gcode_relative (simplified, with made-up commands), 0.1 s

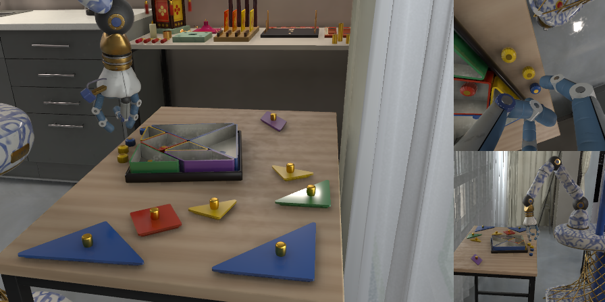R 394 172 67, -14 16 -98, -65 73 21, 35, tips 0 26 109, 21 13 147, -22 12 147. Base. Camera 830 -704 409, -20 90 -40, 98 20 -3

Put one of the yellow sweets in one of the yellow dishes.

G91 G1 X-0.9 Y-0.5 Z-7.2
